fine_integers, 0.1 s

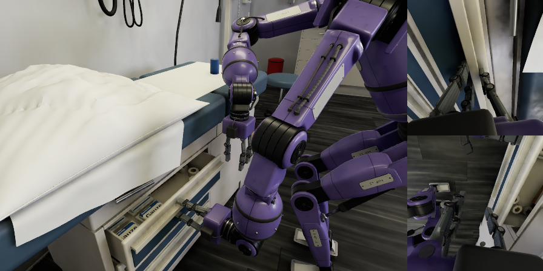R 388 190 200, 0 0 -100, 98 -17 0, 54. L 512 385 93, 98 -18 0, 0 0 100, 19. Camera 207 924 693, 34 -81 -47, -92 -39 0
38821,19049,20047,-24050,-20177,25,5410,51213,38485,9318,12883,10768,10769,1941

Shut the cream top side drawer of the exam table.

38803,19038,20064,-24046,-20174,20,5409,54202,37922,9518,12874,10781,10752,0
